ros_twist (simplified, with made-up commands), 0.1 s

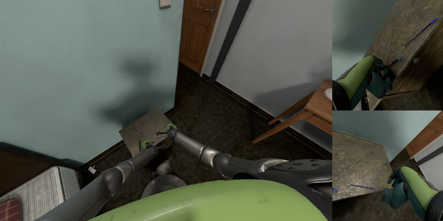R 506 -140 76, 2 5 -100, 97 -23 0, 6, tips 18 32 106, 18 62 108, 7 43 74, -10 40 66, -22 39 60. L 450 58 -2, -2 22 -98, -99 -14 -1, 3, tips 17 -33 106, 19 -59 107, 7 -45 63, -10 -43 56, -22 -42 51. Camera 121 -19 949, 57 -15 -81, -25 -97 0

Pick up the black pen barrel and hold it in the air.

right_twist: {linear: {x: 0.000, y: 0.000, z: 0.000}, angular: {x: 0.00, y: 0.00, z: 0.00}}
right_gripper: {position: 0.006}
right_thumb: {thumb_x: 0.000, thumb_y: 0.000, thumb_z: 0.000}
right_index: {index_x: 0.000, index_y: 0.000, index_z: 0.000}
right_middle: {middle_x: 0.000, middle_y: 0.000, middle_z: 0.000}
right_ring: {ring_x: 0.000, ring_y: 0.000, ring_z: 0.000}
right_little: {little_x: 0.000, little_y: 0.000, little_z: 0.000}
left_twist: {linear: {x: 0.001, y: -0.001, z: -0.009}, angular: {x: 0.00, y: 0.00, z: 0.00}}
left_gripper: {position: 0.000}
left_thumb: {thumb_x: 0.000, thumb_y: 0.000, thumb_z: 0.000}
left_index: {index_x: 0.000, index_y: 0.000, index_z: 0.000}
left_middle: {middle_x: 0.000, middle_y: 0.000, middle_z: 0.000}
left_ring: {ring_x: 0.000, ring_y: 0.000, ring_z: 0.000}
left_little: {little_x: 0.000, little_y: 0.000, little_z: 0.000}
